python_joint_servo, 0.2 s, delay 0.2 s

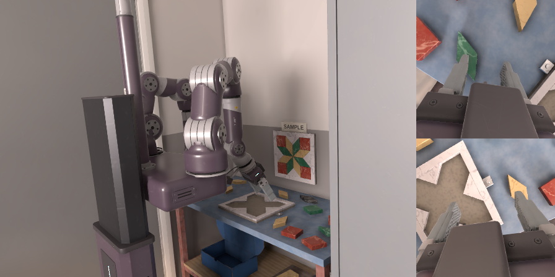R joints -29 18 49 112 46 -30 0, 385 -100 103, 48 -14 -86, -29 -96 0, 94. L joints 0 5 83 92 26 -28 1, 358 237 46, 41 21 -89, 45 -89 0, 56. Torso joints 764. Base. Camera -479 -927 527, 59 79 -16, 79 -61 -8
right.servo_j([-0.505, 0.320, 0.859, 1.954, 0.801, -0.521, -0.004])
right.gripper.move(0.094)
left.servo_j([0.006, 0.089, 1.451, 1.613, 0.455, -0.490, 0.012])
left.gripper.move(0.056)
torso.move(0.764)
base.move(0.000, 0.000, 0.000)

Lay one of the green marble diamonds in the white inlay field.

left.servo_j([0.035, 0.071, 1.441, 1.632, 0.444, -0.476, 0.005])
